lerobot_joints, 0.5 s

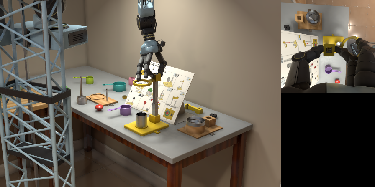R joints 57 47 28 127 -84 43 -116, 422 -365 286, -20 -33 -92, -92 40 5, 28, tips 0 -25 174, 30 94 177, 0 27 177, -30 95 177. Torso joints 772. Base. Camera -1373 -1223 851, 84 44 -32, 47 -88 1
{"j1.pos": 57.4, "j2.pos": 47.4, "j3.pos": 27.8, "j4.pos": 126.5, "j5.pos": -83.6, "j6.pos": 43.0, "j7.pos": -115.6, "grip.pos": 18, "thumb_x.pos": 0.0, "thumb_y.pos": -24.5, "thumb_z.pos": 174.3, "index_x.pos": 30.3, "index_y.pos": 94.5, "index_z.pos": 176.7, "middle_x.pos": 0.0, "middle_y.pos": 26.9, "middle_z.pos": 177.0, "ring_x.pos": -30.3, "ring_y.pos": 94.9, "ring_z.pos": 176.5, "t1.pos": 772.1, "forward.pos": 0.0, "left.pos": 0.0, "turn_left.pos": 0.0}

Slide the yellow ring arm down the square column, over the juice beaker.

{"j1.pos": 57.5, "j2.pos": 47.1, "j3.pos": 27.7, "j4.pos": 127.0, "j5.pos": -84.0, "j6.pos": 42.8, "j7.pos": -115.1, "grip.pos": 9, "thumb_x.pos": 0.0, "thumb_y.pos": 12.3, "thumb_z.pos": 154.4, "index_x.pos": 30.3, "index_y.pos": 94.4, "index_z.pos": 176.8, "middle_x.pos": 0.0, "middle_y.pos": -33.2, "middle_z.pos": 137.0, "ring_x.pos": -30.3, "ring_y.pos": 94.8, "ring_z.pos": 176.6, "t1.pos": 772.2, "forward.pos": 0.1, "left.pos": 0.0, "turn_left.pos": 0.0}
